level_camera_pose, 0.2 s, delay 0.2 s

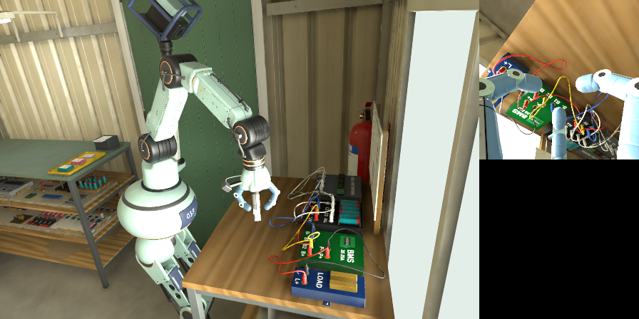R 6 511 803, 0 100 0, 5 0 100, 45, tips 0 -30 133, 26 15 133, -27 16 133. Base. Camera 711, -4 39 92, 100 9 0
R501628451500600500505500600045t500500500i500500500m500500500 B500500500

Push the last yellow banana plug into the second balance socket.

done
